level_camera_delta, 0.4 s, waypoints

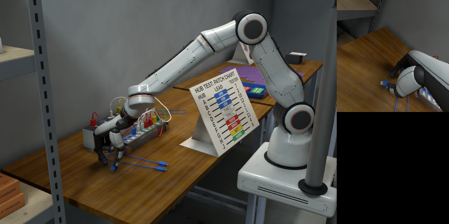R -207 653 1202, 3 100 -2, -89 4 45, 9, tips 21 45 176, 25 89 178, 5 62 106, -14 57 94, -30 56 85. Base. Camera 1560, 0 36 93, 100 -1 0

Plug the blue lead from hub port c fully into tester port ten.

R502502500500500500502t500498501i501501501m498500500r500500500l501500499 B500500500
